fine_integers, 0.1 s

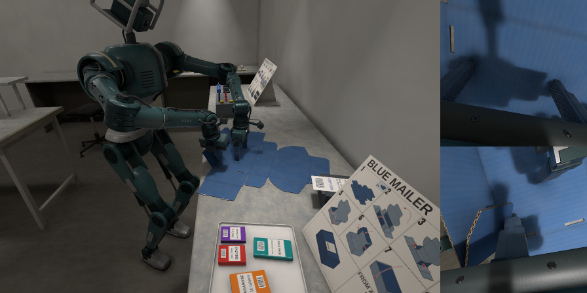R 445 -77 41, 7 32 -94, 100 -3 6, 0. L 502 40 15, 2 0 -100, 2 -100 0, 110. Base. Camera 794 -857 551, -36 81 -47, 92 39 -4
44537,-7702,4111,-20876,-20518,-4169,0,50232,4039,1483,-31413,-341,-245,10956,0,0,0

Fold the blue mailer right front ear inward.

45871,-9664,3994,-22155,-19415,-3627,0,49986,4163,193,-31394,-195,-149,11000,-2,1,1
